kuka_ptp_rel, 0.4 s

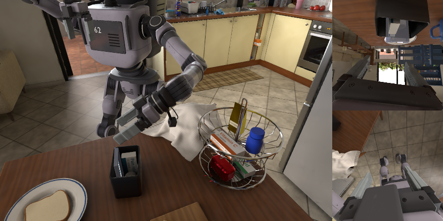R joints 124 1 -86 82 -56 98 -95, 338 45 377, 0 0 -100, 0 -100 0, 94. L joints 51 53 -30 63 -73 70 108, 598 383 197, 52 -67 -52, 83 53 15, 94. Torso joints 337. Camera 967 703 568, -76 -35 -55, -41 91 -2

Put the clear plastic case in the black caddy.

R: PTP_REL {A1 -0.07, A2 -0.02, A3 -0.05, A4 0.08, A5 -0.05, A6 -0.09, A7 0.03}
L: PTP_REL {A1 -9.93, A2 8.58, A3 5.61, A4 16.86, A5 2.54, A6 -3.70, A7 7.89}
